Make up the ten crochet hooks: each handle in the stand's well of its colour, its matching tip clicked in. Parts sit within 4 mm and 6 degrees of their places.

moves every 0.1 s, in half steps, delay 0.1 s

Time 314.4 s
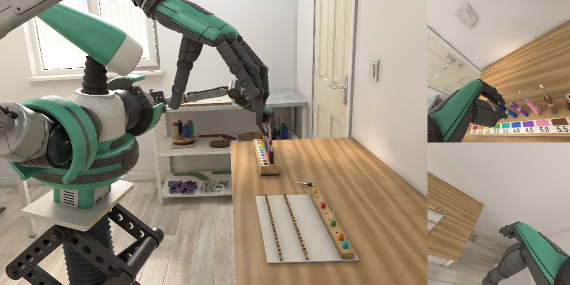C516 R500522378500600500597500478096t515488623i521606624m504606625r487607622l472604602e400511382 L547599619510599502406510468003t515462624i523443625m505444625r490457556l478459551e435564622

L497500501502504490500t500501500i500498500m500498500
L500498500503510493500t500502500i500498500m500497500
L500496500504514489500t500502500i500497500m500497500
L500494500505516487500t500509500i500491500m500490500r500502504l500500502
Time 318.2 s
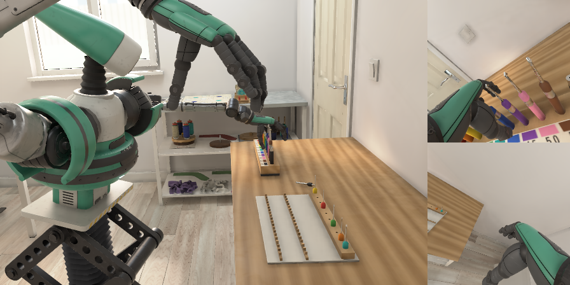C516 R499522377501600500597499478096t515488623i521606624m504606625r487607622l472604602e400511382 L553610620532595505406532485079t515500624i524406626m506406625r490460566l479461560e432567622

L497536514
hold
hold
hold
L496524505t500494500i500505500m500506500
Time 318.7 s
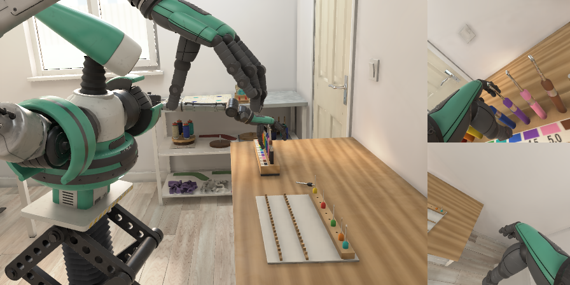C516 R499522377501600500597499478096t515488623i521606624m504606625r487607622l472604602e400511382 L553610621531595505406532485079t515500624i524406626m506406625r490460566l479461560e432567622

L497514503t500489500i500510500m500511500
L499504502t500488500i500511500m500512500
L498492499t500489500i500511500m500512500e494510498
L491478496t500502500i500511500m500512500
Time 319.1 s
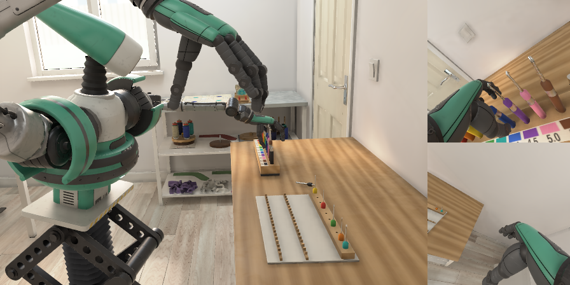C516 R499522378501600500597499478096t515488623i521606624m504606625r487607622l472604602e400511382 L553610620530595505406531485064t515493624i524413626m506414625r490460566l479461560e431567622

L483462493i500512500m500512500
L480450492i500513500m500512500
L481442494t501498500i500503500m500501500
L488430497t501490500i500501499m500501499r500500499l500500499e494500500
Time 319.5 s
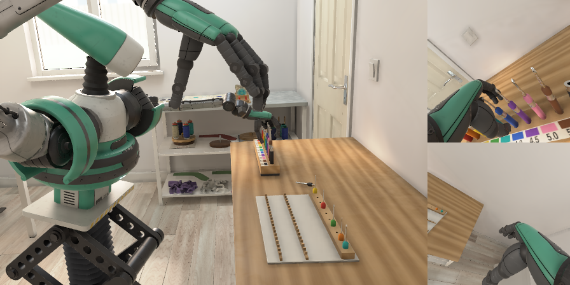C516 R500521378500600500597499478096t515488623i521606624m504606625r487607622l472604602e400511382 L550603619531595505406531485048t514493624i524429626m506430626r490460566l479461560e428569621

L496422499t500498500i500504500m500503500r500500501l500500501e508498501
L500422494t500495500l500500501e516494502
L503430482499502502500t500492500m500504500r500500501l500500501
L506442457499506502500t500486500i500503500m500503500
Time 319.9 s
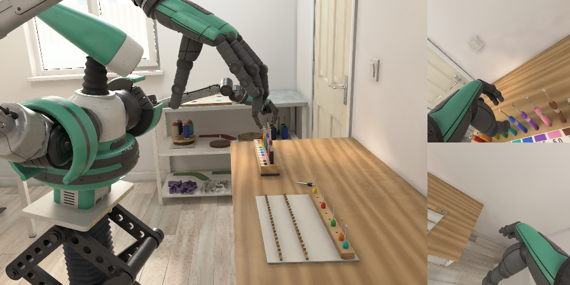C516 R500522378500600500597500478096t515488623i521606624m504606625r487607622l472604602e400511382 L548589619531595505406531485040t515487625i524432626m506433625r490460566l479461560e429568621

L508460430501508503500t500486500l500500499
L514478406503510503500t500497499i500502499m500502499r500500499
L515490392503512503500t501492498i499505498m500505498r500500498l501500498e538480502
L515498387500516504500t500496500i500499500m500499500r500500499l501500500e545476501
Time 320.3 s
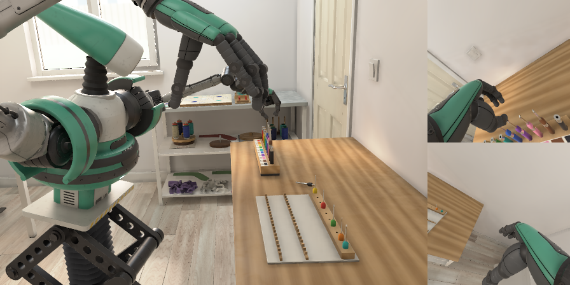C516 R500521378500600500597499478096t515488623i521606624m504606625r487607622l472604602e400511382 L550578608530595504405530489022t515474625i524437626m506436625r490460566l478461560e434563622

L515500387500516504500t500493499i500501500m500502500l501500500e550470498
L515504387502518505500t500490498i500503499m500503499r500500498l500499498e556468494
L515500386500518504500t500501500i500499500m500499500r500500501l500500501
L513504387500520504500m500497501l500500501
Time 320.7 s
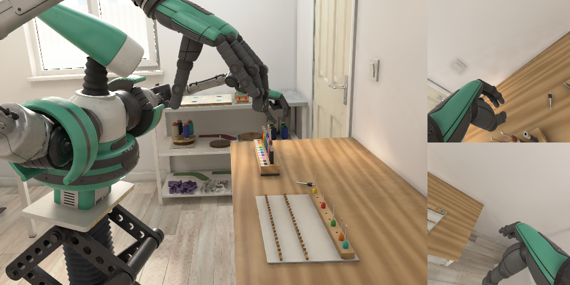C516 R500522378500600500597500478096t515488623i521606624m504606625r487607622l472604602e400511382 L553578584527596502404527500015t515469624i524438625m506438625r490460565l479461559e445558622

L515510387502520505500
L515512387502520505500
L515514387501520507500
L515514387501522507500e569460463
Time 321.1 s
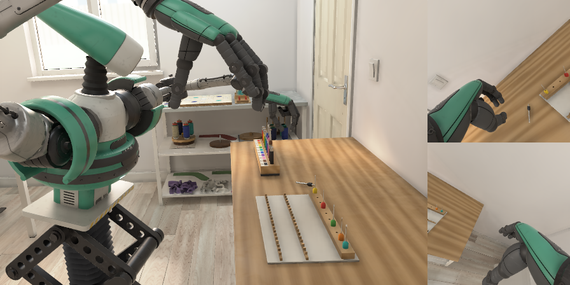C516 R500521378500600500597499478096t515488623i521606624m504606625r487607622l472604602e400511382 L556579560524597500404523514018t515470624i524437625m506437625r490460566l479461560e459549618

L515516387500522504500e570456455
L514516389500522504500
L514516389502522505500
L514516389502522505500
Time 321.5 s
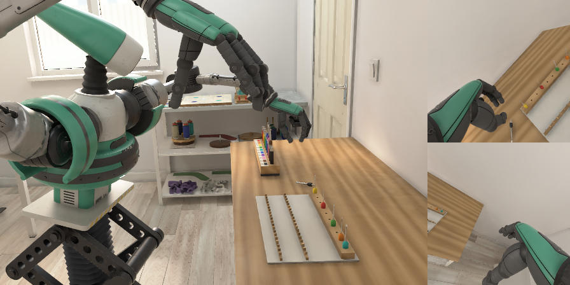C516 R500521378500600500597499478096t515488623i521606624m504606625r487607622l472604602e400511382 L559582536519598498406519529019t515470624i524437625m506436625r490460566l479461560e475540609

L515516387502522505500e565476429
L514518389500522506500e561478423
L514516389500520504500e556482419
L514516389500520504500
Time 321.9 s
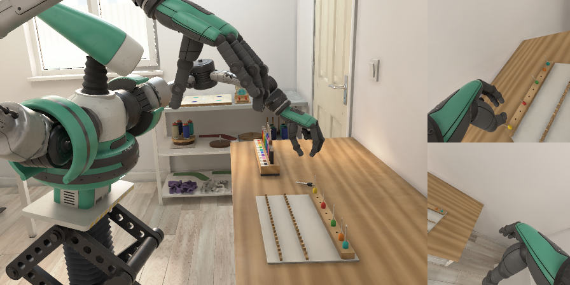C516 R500522378500600500597500478096t515488623i521606624m504606625r487607622l472604602e400511382 L562586512514599498411513544019t515470624i524437625m506436625r490460566l479461560e489535594

L515514387500520504500
L515516387502518505500
L514516389500518504500e537508401
L516516390501516503500e528514402
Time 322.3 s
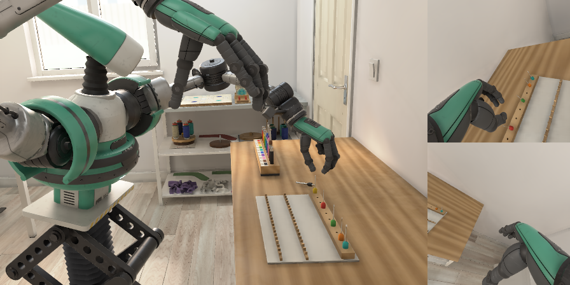C516 R500521378500600500597499478096t515488623i521606624m504606625r487607622l472604602e400511382 L565590485508600497419508558019t515470624i524437625m506436625r490460566l479461560e499535574

L516518390501516503500e522520395
L515524392501514503500e515528392
L515526398499512502500e508534393
L511534418499510502500e501538410
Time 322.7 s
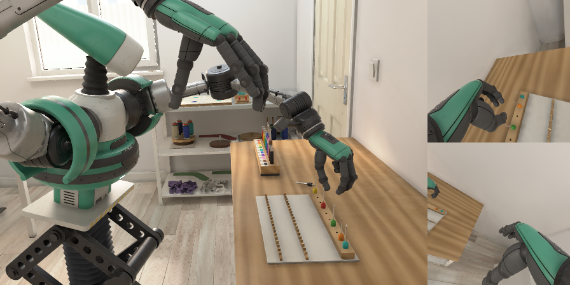C516 R500522378500600500597500478096t515488623i521606624m504606625r487607622l472604602e400511382 L568594465505600498426505567019t515470624i524437625m506436625r490460566l479461560e504539551

L508538441500508500500e497536432
L508534469e497526460
L504526489e498516482
L502516501498500499500
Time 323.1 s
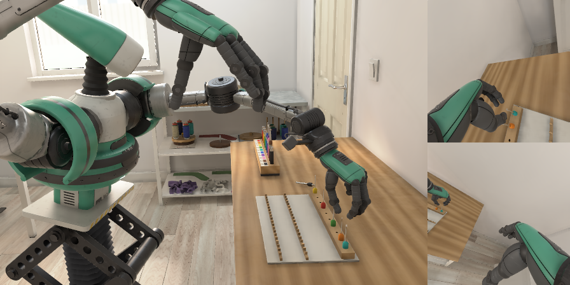C516 R500522378500600500597500478096t515488623i521606624m504606625r487607622l472604602e400511382 L570602448503600498431504572019t515470624i524437625m506436625r490460566l479461560e504546536

L499510502
L501504503500500500500
L500502500
hold
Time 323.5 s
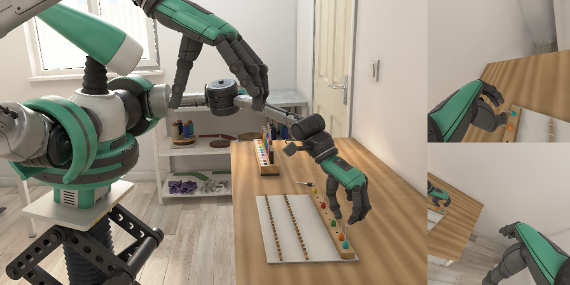C516 R500522378500600500597499478096t515488623i521606624m504606625r487607622l472604602e400511382 L570604448504600498431504572019t515470624i524437625m506436625r490460566l479461560e504548536

hold
hold
hold
L502518501
L502540501
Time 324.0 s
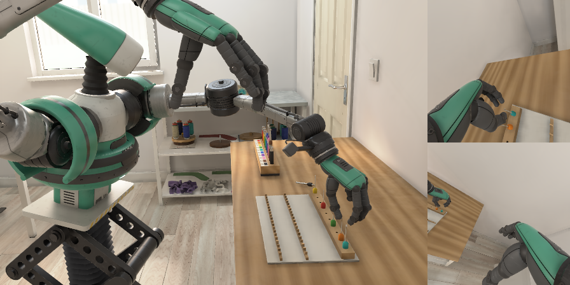C516 R500522378500600500597500478096t515488623i521606624m504606625r487607622l472604602e400511382 L570605448504600498431504572019t515470624i524437625m506436625r490460566l479461560e504548535

L501556503
L501558503
L500552500
L498538499
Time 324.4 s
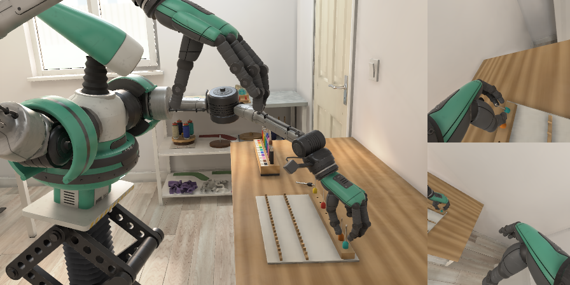C516 R500522378500600500597500478096t515488623i521606624m504606625r487607622l472604602e400511382 L571617448503600498431504572019t515470624i524437625m506436625r490460566l479461560e504553535

L500522500
L500510500
L500502500
hold
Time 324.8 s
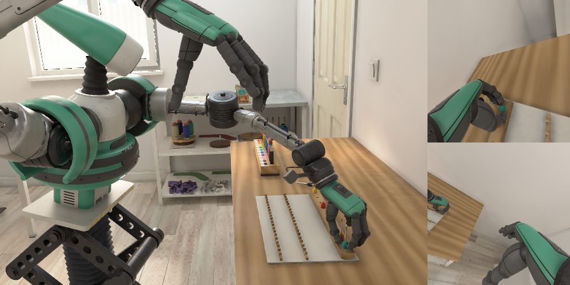C516 R500522378500600500597500478096t515488623i521606624m504606625r487607622l472604602e400511382 L571621448504600498431504572019t515470624i524437625m506436625r490460566l479461560e504556533

hold
L499500502t500496500i500504500m500505500
hold
Lm500505500
Lt500497500i500504500m500505500
Li500504500m500505500
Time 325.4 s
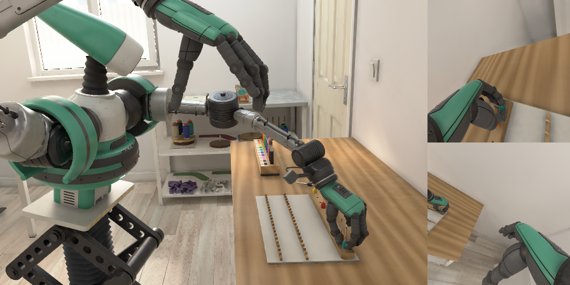C516 R500522378500600500597500478096t515488623i521606624m504606625r487607622l472604602e400511382 L571621448504600498431504572011t515467624i524441625m506441625r490460566l479461560e504556534

Lt499497501m500505500
Lt499502500i500499500
Lt500495498i499502499m500503498r500500499l500500499
Lt501488496i499506498m500505497r500500497l500500497
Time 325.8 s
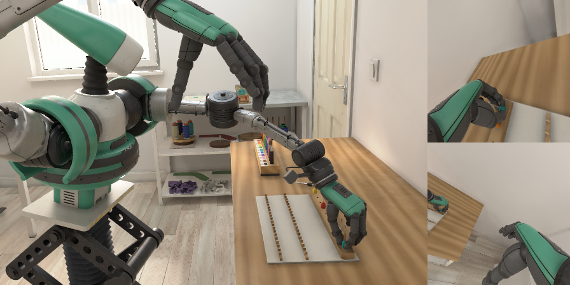C516 R500522378500600500597500478096t515488623i521606624m504606625r487607622l472604602e400511382 L571621448504600498431504572007t515466625i524443625m506445626r490460566l479461560e504556534

Ll501500497
L498496499r500500497
L498488499t501489497i499507498m499505498r500500497l501499497e500488500
L500474500e501480503
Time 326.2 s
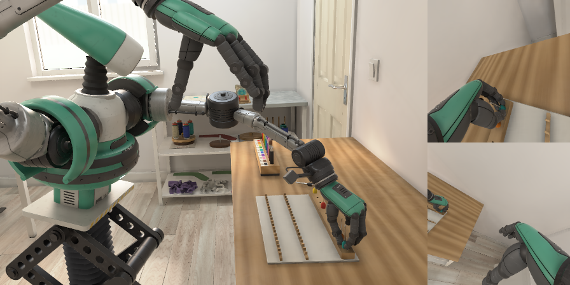C516 R500522378500600500597500478096t515488623i521606624m504606625r487607622l472604602e400511382 L571621448504600498431504572004t515464624i524443625m506446625r490460563l479461557e504556534

L500458500r500500497
L499440502t502489496i498508497r500500497l500500498
L500416500
L498410510t502488496i497510497m500504498r500499497l500500498
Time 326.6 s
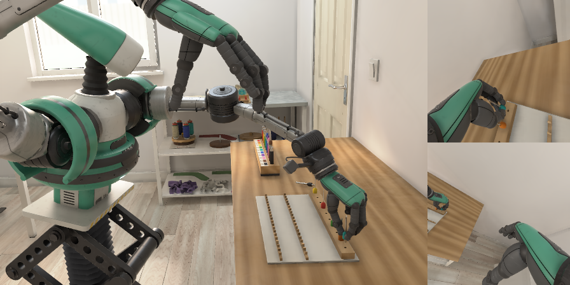C516 R500522378500600500597500478096t515488623i521606624m504606625r487607622l472604602e400511382 L571615448504600498431504572003t515463624i525443626m506447625r490460560l479460554e504551535

L497418529500498500500l500499498e503452536
L493432555500492500500t502488496i497510496
L489442582500488500500t502487496r500499499
L489452599500486500500t502485495i498511495m500505498l500499499
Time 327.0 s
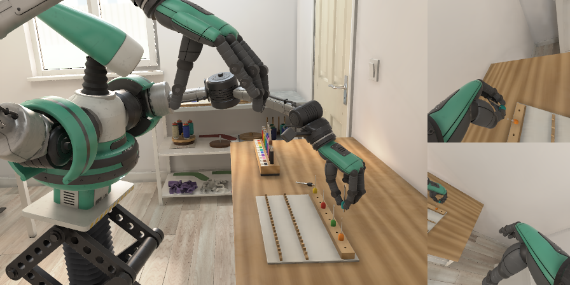C516 R500522378500600500597500478096t515488623i521606624m504606625r487607622l472604602e400511382 L570596454504600498429505570002t515463624i524443626m506448624r490459557l478459552e505542543

L488464607499486502500t502484495i498512496r499499499e485464602
L486476611501484503500t502484494r499499499
L486480611502482501500i496512495
L485484613500482500500i496513494
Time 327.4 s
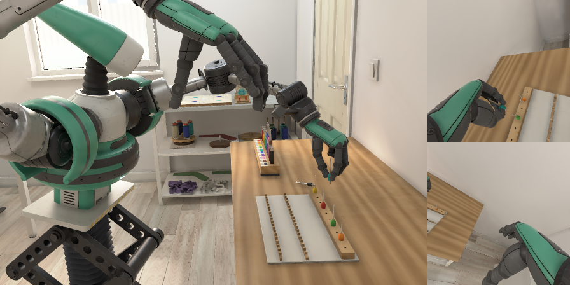C516 R500521378500600500597500478096t515488623i521606624m504606625r487607622l472604602e400511382 L567587476504600497422505562001t515462624i525443626m506449624r490458556l478458551e502534564

L485484613500480500500
L485486613500480500500e459492583
L485486613502478501500
L485484613501478503500
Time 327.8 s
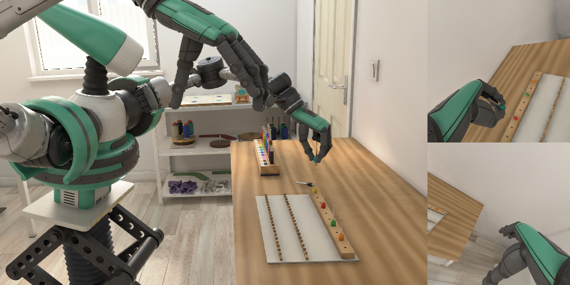C516 R500522378500600500597500478096t515488623i521606624m504606625r487607622l472604602e400511382 L564584499506600498414506550001t515462623i525443626m506449624r490458556l478458551e494533584

L485486613499478502500
L487486613500476500500
L487486613502476501500
L487484613502476501500t504486495i496514495m500502499r500499500e441516556
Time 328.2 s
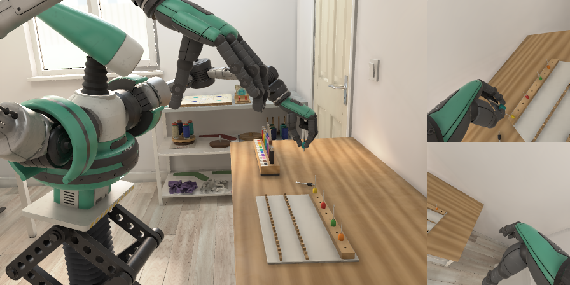C516 R500522378500600500597500478096t515488623i521606624m504606625r487607622l472604602e400511382 L561581523506600498407506535001t515462623i525443626m506449624r490458556l478458551e483535600

L487484613500476500500
L486486611500476500500
L485486613502476501500
L485486613502476501500
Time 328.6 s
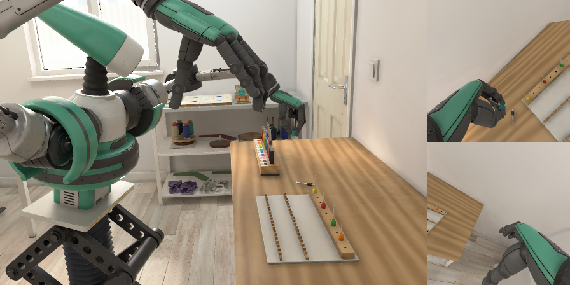C516 R500522378500600500597500478096t515488623i521606624m504606625r487607622l472604602e400511382 L558578543506600498402506520001t516462624i524442626m506450624r490457556l478458551e471541611

L485488613500478500500
L486490611500478500500
L485494613500478500500t502485495i497516494m500501500
L486496611500478500500
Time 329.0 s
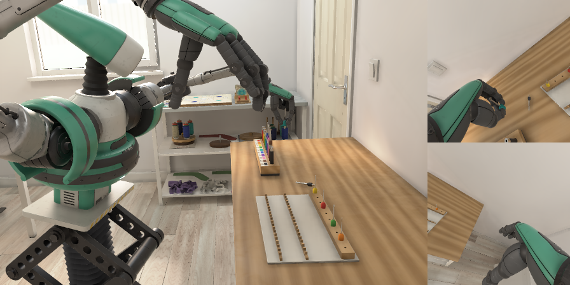C516 R500522378500600500597500478096t515488623i521606624m504606625r487607622l472604602e400511382 L554576570507600499400507502001t516462624i523442626m506450624r490457556l478458551e459548618

L485498613502478501500
L485498613502480501500
L486498611500480500500e464528505
L486500611500482500500e470526505
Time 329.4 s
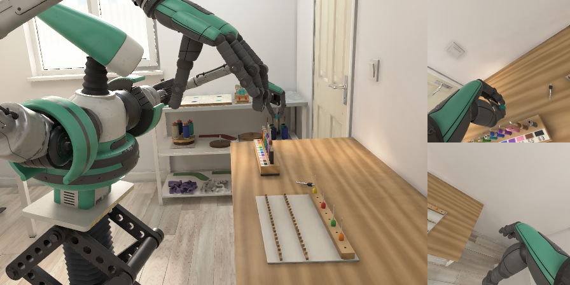C516 R500522378500600500597500478096t515488623i521606624m504606625r487607622l472604602e400511382 L552575591507600500401507488001t516462624i523442626m506450624r490457556l478458551e449554621

L486502611501482498500e471524503
L486512606502484501500t502485494i498515494m501500500e478520502
L488520594500488500500
L491536572500490500500i497516493
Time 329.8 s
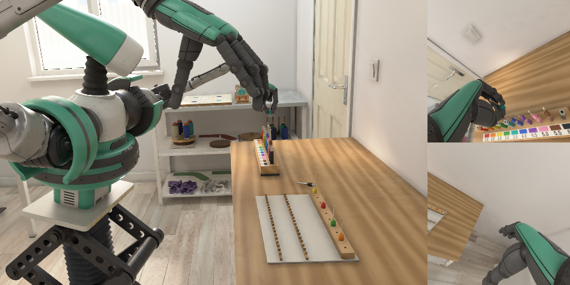C516 R500522378500600500597500478096t515488623i521606624m504606625r487607622l472604602e400511382 L548576617507600501404507474001t516462624i524442626m506450624r490457556l478458551e443560622

L494552543503490499500
L497562518503494499500
L500564506i497514494
L500556500
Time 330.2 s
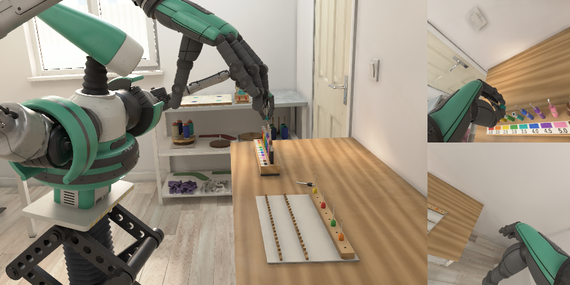C516 R500522378500600500597499478096t515488623i521606624m504606625r487607622l472604602e400511382 L547585627507600502406507468001t516462624i524442626m506449625r490457556l478458551e439562622

L500540500e492510499
L500524500i496516493e496510499
L500512500
L498506499
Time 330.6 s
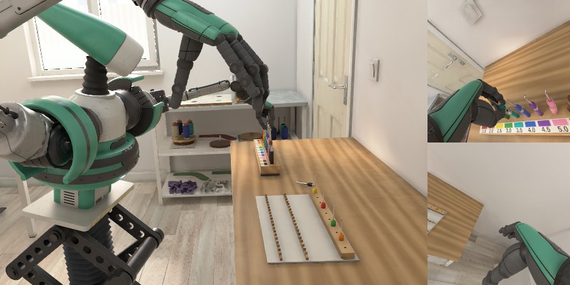C516 R500521378500600500597499478096t515488623i521606624m504606625r487607622l472604602e400511382 L547595628507600502406507468001t516462624i525442626m506449625r490457556l478458551e437564622

Li496515494
L501500498
hold
L500500500m500500501
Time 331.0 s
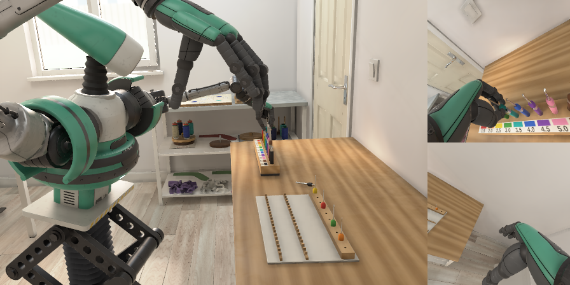C516 R500522378500600500597500478096t515488623i521606624m504606625r487607622l472604602e400511382 L547596628507600502406507468001t516462624i524442626m506449625r490457556l478458551e437564622

hold
hold
L497498501499500497500
L495500502497500497500
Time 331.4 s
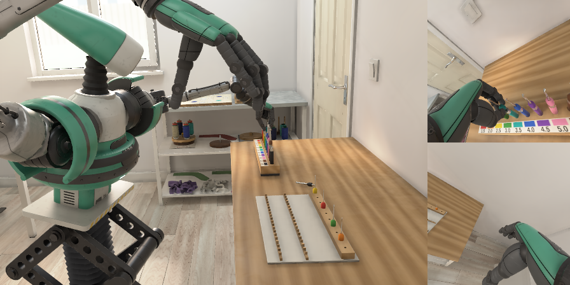C516 R500522378500600500597500478096t515488623i521606624m504606625r487607622l472604602e400511382 L547597628507600502406507468001t516462624i524442626m506449625r490457556l478458551e437564622

L497504503
L500508504
L501510503
L501508498
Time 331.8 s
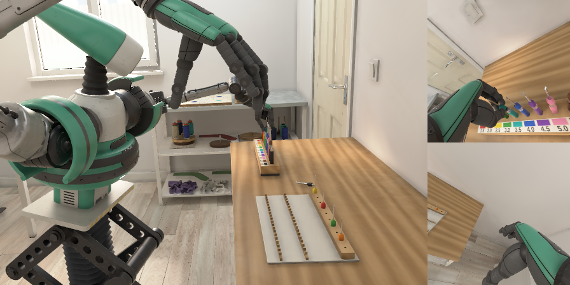C516 R500522378500600500597499478096t515488623i521606624m504606625r487607622l472604602e400511382 L547597628509600500406508468001t516462624i524442626m506449625r490457556l478458551e436565622

L501510498
L500512500
L499510502500500500500
L499510502
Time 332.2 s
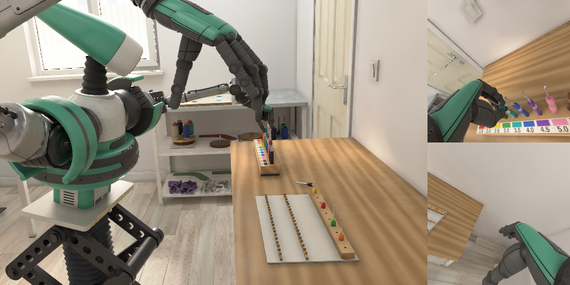C516 R499522378501600500597499478096t515488623i521606624m504606625r487607622l472604602e400511382 L547598628509600501406509468001t516461624i524442626m506449625r490457556l478458551e436565622

hold
hold
L499510502503500508500
L501510503506500513500
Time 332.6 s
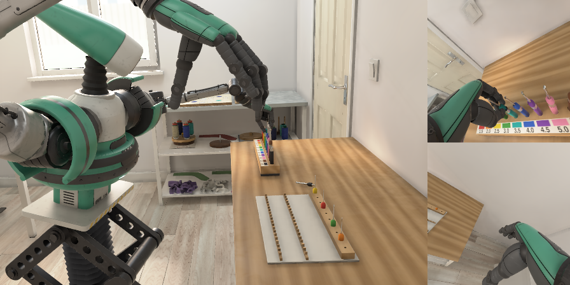C516 R499522378500600500597499478096t515488623i521606624m504606625r487607622l472604602e400511382 L547598628510600501406509468001t515461623i524442626m506449625r490457556l478458551e435565622

L502510505496500511500
L501512507484500507500
L497512507483500493500
L491510505490500481500
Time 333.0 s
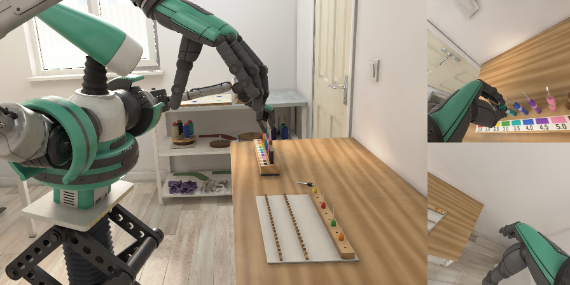C516 R500522378500600500597500478096t515488623i521606624m504606625r487607622l472604602e400511382 L547599629503600498405503468001t515461623i524442626m506449625r490457556l478458551e438563622

L488510502504498480500e461532495
L493510497515498484500
L500508494518500498500
L504508495515500510500t503487495
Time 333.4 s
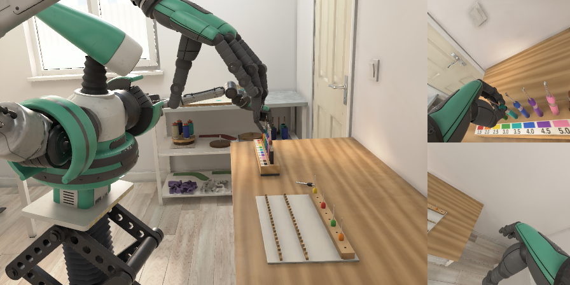C516 R499521378501600500597499478096t515488623i521606624m504606625r487607622l472604602e400511382 L546599629517599500407516468001t515461623i524442626m506449625r490457556l478458551e432568621

L504508500506500513500
L502508505492500510500
L500508504491500507500
hold
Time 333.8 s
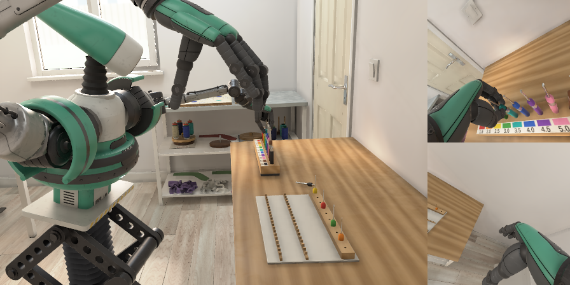C516 R500522378500600500597499478096t515488623i521606624m504606625r487607622l472604602e400511382 L547599628510599501406510468001t516462623i524442626m506449625r490457556l478458551e435565622

hold
hold
L496504500501500492500t501493498i498508498
L491502501503500482500t500499500i500501500
L493502501502502484500t500501500i500499500m500499500
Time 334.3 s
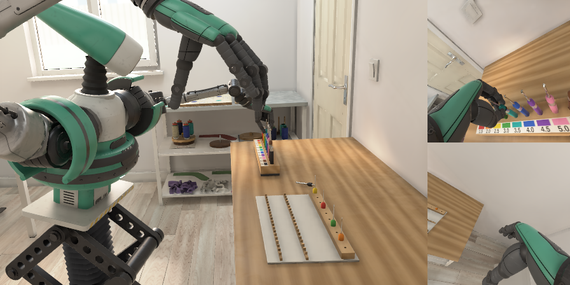C516 R500522378500600500597500478096t515488623i521606624m504606625r487607622l472604602e400511382 L547599628512599501406512468001t516462624i524442626m506449625r490457556l478458551e434566622

L497500501502504490500t500502500i500499500m500498500
L501498498503508493500t500502500i499498499m500497500
L501496496506512491500t500503500i499498499m500496500
L501494496506516490500t500509500i499492499m500485500r500502503l500501503e489516496
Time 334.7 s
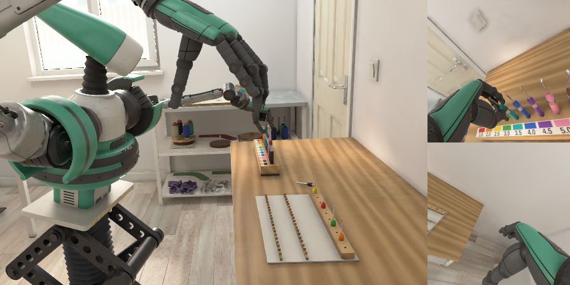C516 R500521378500600500597499478096t515488623i521606624m504606625r487607622l472604602e400511382 L546599628520598502407520470005t516464624i525439626m506449625r490457556l478458551e429569621

L501494498507516488500t500514500i500488499m500481500r500503504
L501494498504514489500t499518500i500485500m500479500r500502507l501502506
L501496498503510493500t499519500i500484500m500482500l501501503
Lt500519500i500483500m500483500r500500504
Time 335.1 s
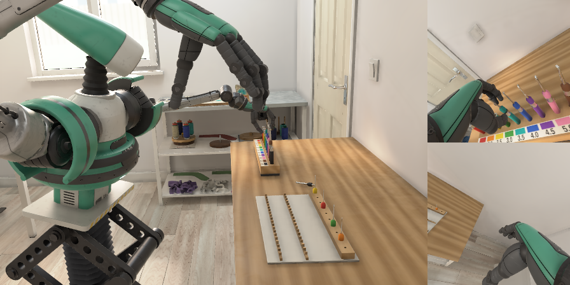C516 R500521378500600500597499478096t515488623i521606624m504606625r487607622l472604602e400511382 L547598628529596504406529483034t515477624i524428625m506429625r490460560l478460554e426571620

L500500500501502498500t500519500i500483500m500482500l500500502
Lt500512500i500489500r500500502
Lt500505500m500493500r500500502
Lt500501500l500500502
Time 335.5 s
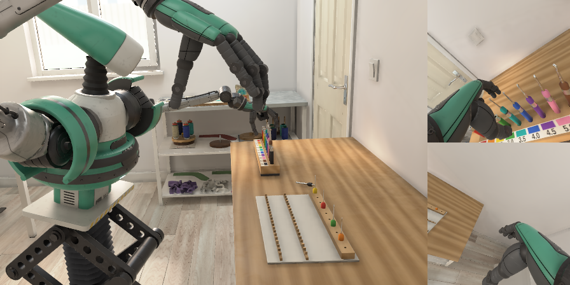C516 R500521378500600500597499478096t515488623i521606624m504606625r487607622l472604602e400511382 L547597628531595504406531485077t515499624i524407625m506408625r490460564l478460557e426572620

hold
hold
L508506501l501501501
L516516502
L523524503
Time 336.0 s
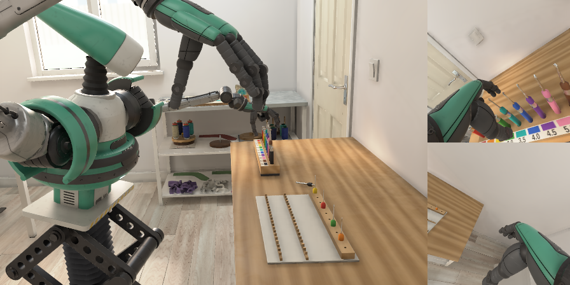C516 R500521378500600500597499478096t515488623i521606624m504606625r487607622l472604602e400511382 L548598628531595504406531485079t515501624i524406625m506406625r490460566l478461560e426571620

L521530502
L514528501
L506522500
L502516501
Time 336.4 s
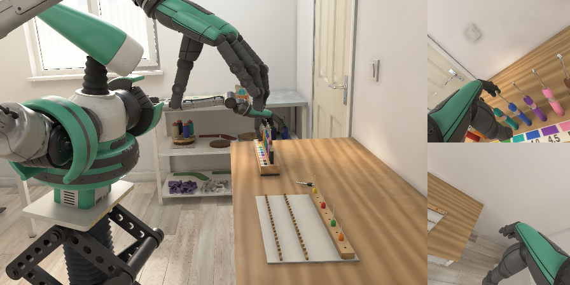C516 R500522378500600500597500478096t515488623i521606624m504606625r487607622l472604602e400511382 L552604628531595504406531485079t515501624i524406625m506406625r490460566l479461560e430570621

L500514500
L500514500
L501512498
L500512496e501508498
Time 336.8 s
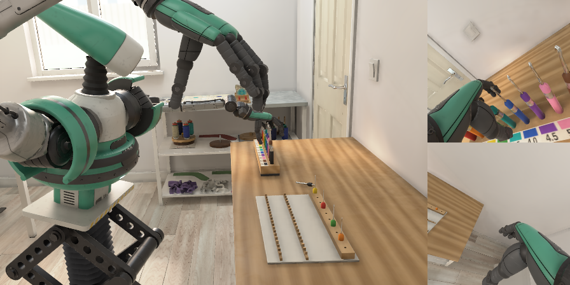C516 R500522378500600500597499478096t515488623i521606624m504606625r487607622l472604602e400511382 L552607628531595504406531485079t515501624i524406625m506406625r490460566l479461560e430569621

L501514492
L502518494
L504524500
L503528503
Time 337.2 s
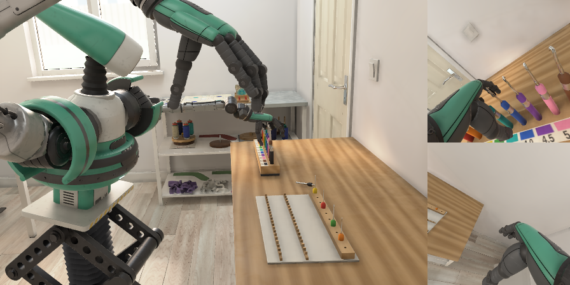C516 R499522378501600500597499478096t515488623i521606624m504606625r487607622l472604602e400511382 L553608627532595504406532486079t515501624i524406625m506406625r490460566l479461560e430570621

L501532507
L500534511
L499536514
L498536516
